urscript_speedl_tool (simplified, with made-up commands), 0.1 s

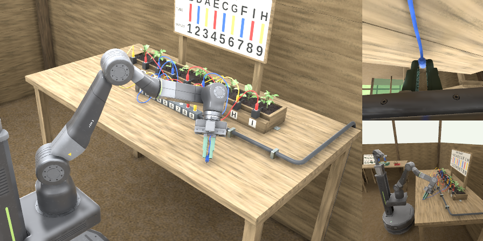R 123 828 1200, -10 75 -66, 99 -2 -17, 11. Base. Camera 866, 2 50 87, 100 -4 0

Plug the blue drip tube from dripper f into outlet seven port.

speedl(in_tool([0.022, -0.061, -0.206, 0.01, 0.71, 0.31]), a=5)
rq_move(255)
set_base([0.000, 0.000, 0.00])
